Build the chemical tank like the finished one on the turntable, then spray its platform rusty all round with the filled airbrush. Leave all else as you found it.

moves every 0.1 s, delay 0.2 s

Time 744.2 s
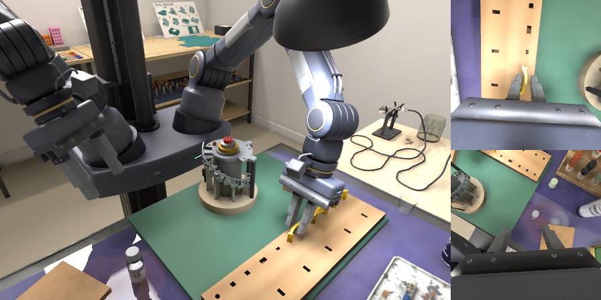C530 R451574348541591490475500403061e370490399 L537610358480597483435500576017e534509432

hold
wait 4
L500498501
L500495501
L500492501
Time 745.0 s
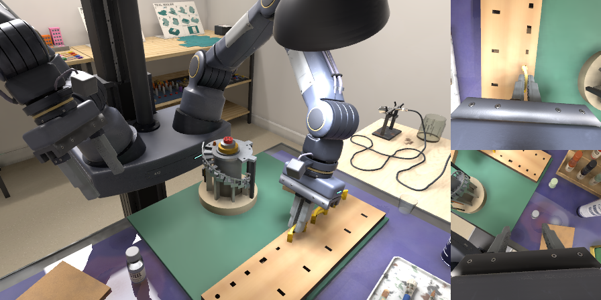C530 R451574348541591490475500403061e370490399 L537610358480597483435500576005e534509432

L499490501
L499492501
hold
hold
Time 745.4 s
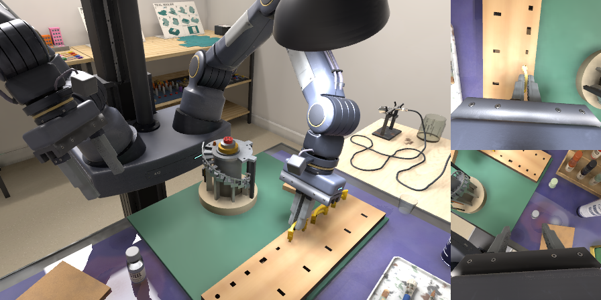C530 R451574348541591490475500403061e370490399 L537607358480597483435500576005e533508433

hold
L500491502
L497482504
L488469514500501500500
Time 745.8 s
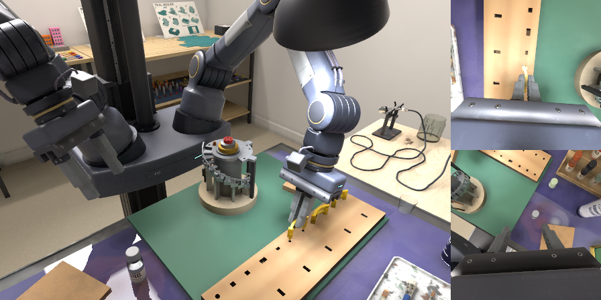C530 R451574347541591490475500403061e370490399 L537606358480597483435500576005e533507433

L478462525500502500500
L471457534500502500500
L467457538500503500500e479466541
L465457541
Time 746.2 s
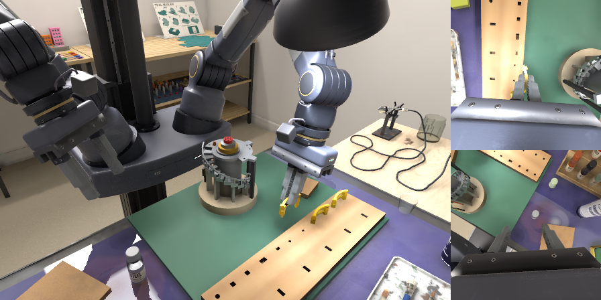C530 R451574348541591490475500403061e370490399 L529592366480597483436501577005e528497444

L464459541501503501500
L463460543501503501500
L462464544501503500500
L459473547500503500500
